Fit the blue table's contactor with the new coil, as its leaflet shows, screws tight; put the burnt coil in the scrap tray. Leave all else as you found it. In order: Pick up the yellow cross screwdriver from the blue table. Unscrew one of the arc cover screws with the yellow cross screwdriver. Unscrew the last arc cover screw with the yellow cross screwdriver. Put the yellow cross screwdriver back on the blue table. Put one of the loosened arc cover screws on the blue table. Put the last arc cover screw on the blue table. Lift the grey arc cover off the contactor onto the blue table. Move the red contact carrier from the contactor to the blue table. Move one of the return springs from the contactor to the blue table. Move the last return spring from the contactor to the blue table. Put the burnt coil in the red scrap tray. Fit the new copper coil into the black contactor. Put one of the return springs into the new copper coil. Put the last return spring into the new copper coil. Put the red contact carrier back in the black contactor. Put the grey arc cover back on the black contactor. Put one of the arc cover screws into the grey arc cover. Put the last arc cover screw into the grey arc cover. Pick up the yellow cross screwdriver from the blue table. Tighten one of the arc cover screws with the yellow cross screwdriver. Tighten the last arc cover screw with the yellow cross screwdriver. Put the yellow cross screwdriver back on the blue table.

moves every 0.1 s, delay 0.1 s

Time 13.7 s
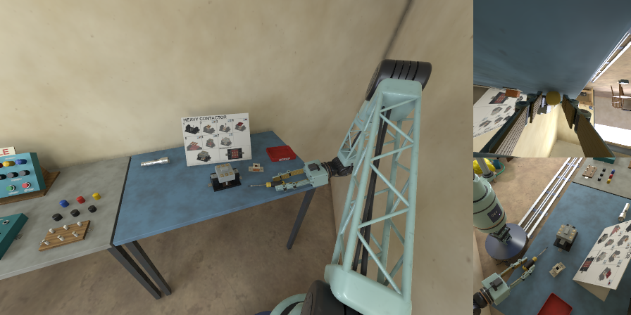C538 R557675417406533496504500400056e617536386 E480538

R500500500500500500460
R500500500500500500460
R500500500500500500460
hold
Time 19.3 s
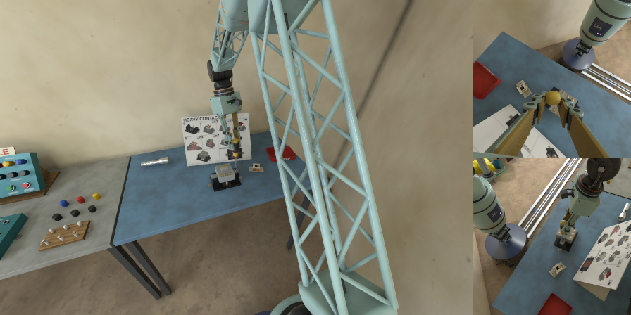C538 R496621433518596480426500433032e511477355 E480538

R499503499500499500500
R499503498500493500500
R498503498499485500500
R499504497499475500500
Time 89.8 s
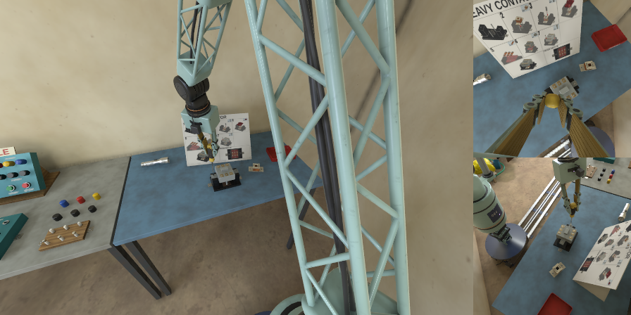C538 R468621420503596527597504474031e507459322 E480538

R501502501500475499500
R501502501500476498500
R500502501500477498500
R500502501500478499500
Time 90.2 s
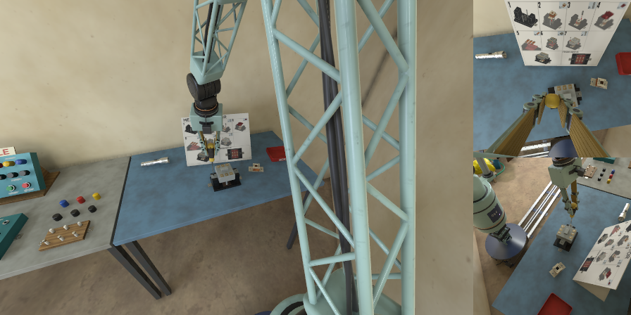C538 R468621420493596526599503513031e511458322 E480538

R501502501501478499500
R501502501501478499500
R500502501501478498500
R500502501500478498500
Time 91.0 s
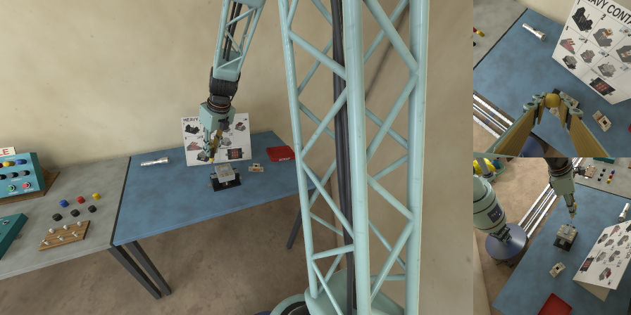C538 R468621421477596516567504574031e517459328 E480538

R500502502501471498500
R500502502502469499500
R499502502502467499500
R499502503502464499500
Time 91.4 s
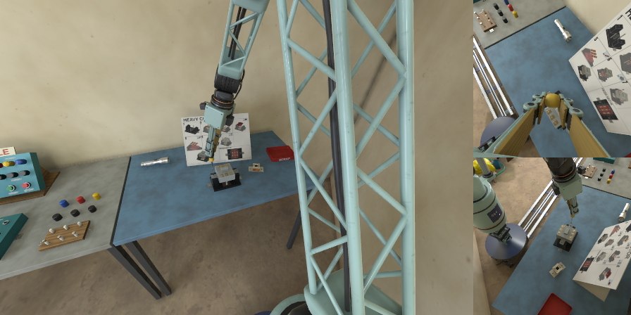C538 R469621421473596504527504596031e518463335 E480538

R498502502502461499500
R498502502502458499500
R498502501503455500500
R497502501503452501500
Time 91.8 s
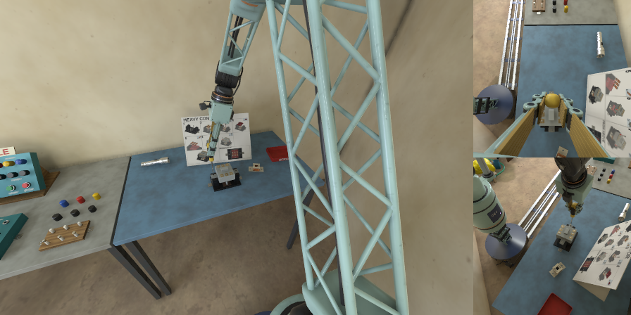C538 R468621422476596486465504594031e515469345 E480538

R497502500503450501500
R496502500502449501500
R497502499502453501500
R499502499502460502500
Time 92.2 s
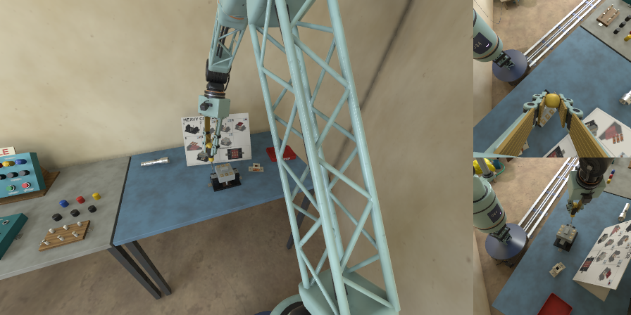C538 R467621422492596473410504543031e507476352 E480538

R501502498502470502500
R501502499501480502500
R501502501500489501500
hold
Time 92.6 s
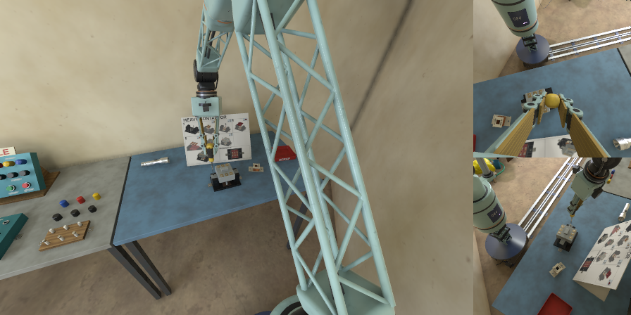C538 R467621422502596473400503503031e504477352 E480538

hold
hold
R501499499501507499500
R502497499501515499500
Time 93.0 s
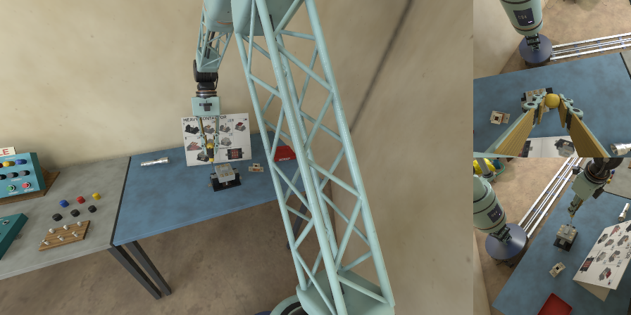C538 R468621422501596473400502505031e504477352 E480538

R503495498500525500500
R503495498500535500500
R501497498500544500500
R500498498500550500500
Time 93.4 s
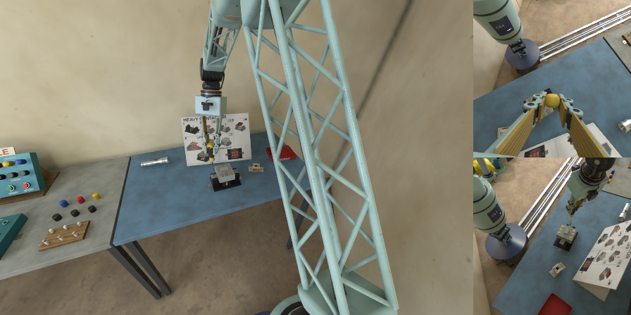C538 R469620421490596475411503545031e511473348 E480538

R500499498500550501500
R500499498500549501500
R500498499501547500500
R499498499501544500500
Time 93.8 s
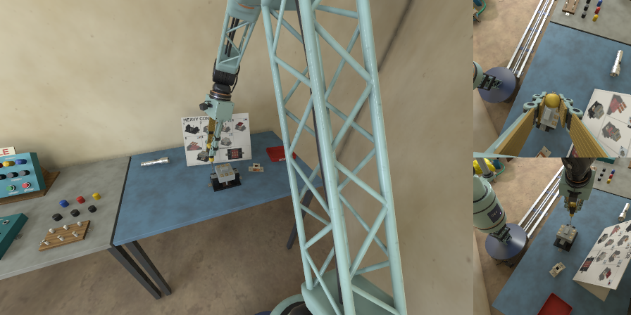C538 R468620420475596488467503594031e517465339 E480538

R499499499500541500500
R499499500500538500500
R498499500500536499500
R499498500500533499500
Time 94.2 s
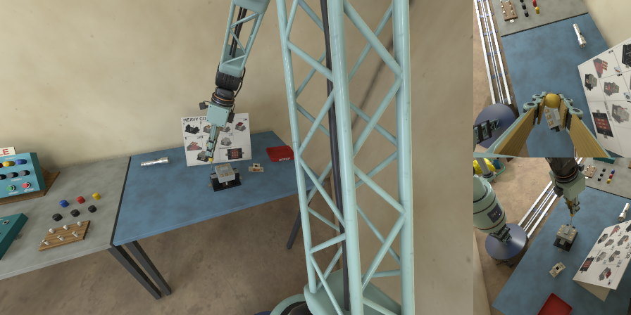C538 R468620420473596505529503596031e518460330 E480538

R499499500500530499500
R500500500500528500500
R499500500500526500500
R500500500500525499500
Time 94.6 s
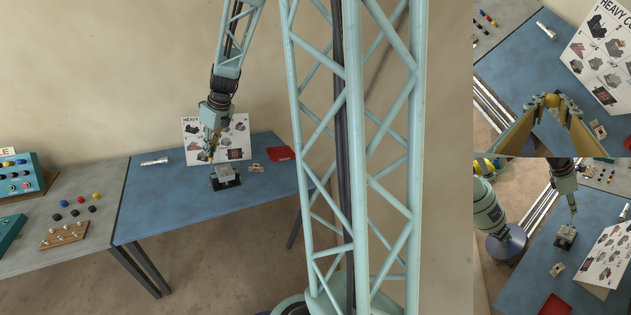C538 R468620420478596516568503573031e517458325 E480538

R499500500500523499500
R499499500500522499500
R500499500500523500500
R499500500500523500500
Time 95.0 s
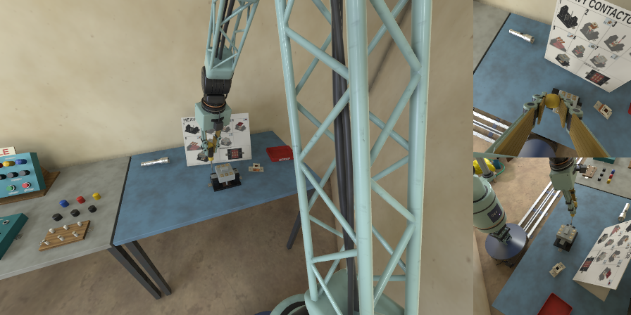C538 R467620420485596523590503544031e514457322 E480538

R500500500501523499500
R499500500500523499500
R499500500500523500500
R499500501500523500500
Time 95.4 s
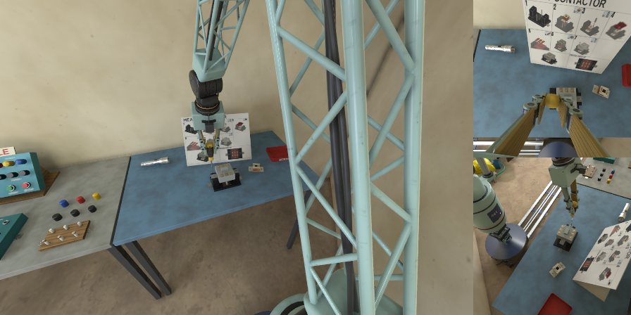C538 R467620420494596527599503510031e510457321 E480538

R499500500500524499500
R499500501500526499500
R499500501500528500500
R499500501500530500500
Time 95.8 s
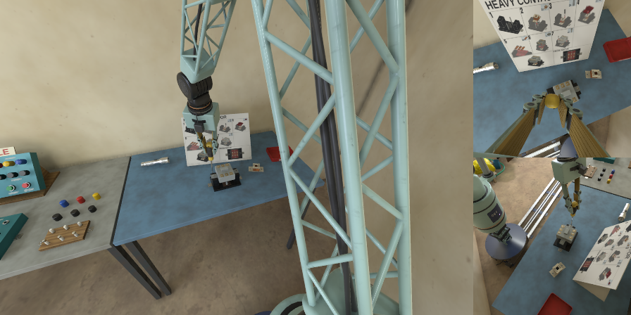C538 R467620420505596526596503472031e505459322 E480538

R500499501500532499500
R500500502500534499500
R500501502500537499500
R500501501500540500500
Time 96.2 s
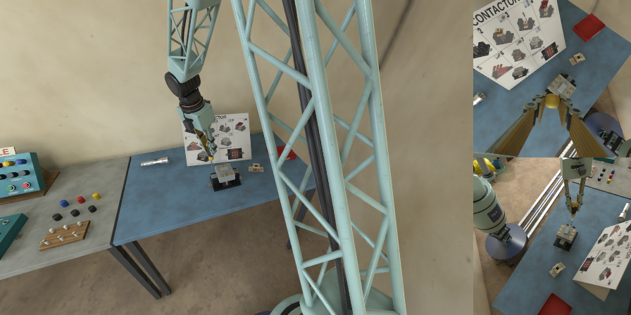C538 R467619421517596521570503429031e499463327 E480538

R500501501500543500500
R501500500500541499500
R500501500500537499500
R500502499500528500500
